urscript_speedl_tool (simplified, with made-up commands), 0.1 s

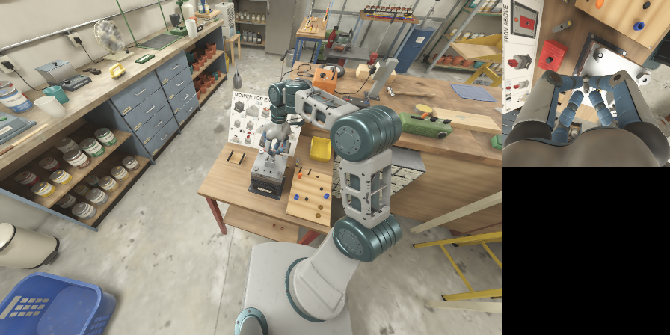R 100 547 518, 0 100 0, -63 0 -78, 21, tips 0 -20 157, 20 0 157, 0 20 158, -20 0 157. Base. Camera 747, 0 80 60, 100 0 0

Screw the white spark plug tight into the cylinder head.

speedl(in_tool([0.001, 0.000, 0.003, -0.01, 0.00, -0.21]), a=5)
rq_move(236)
set_thumb([0.000, 0.000, 0.000])
set_index([0.000, 0.000, 0.000])
set_middle([0.000, 0.000, 0.000])
set_ring([0.000, 0.000, 0.000])
set_base([0.000, 0.000, 0.00])
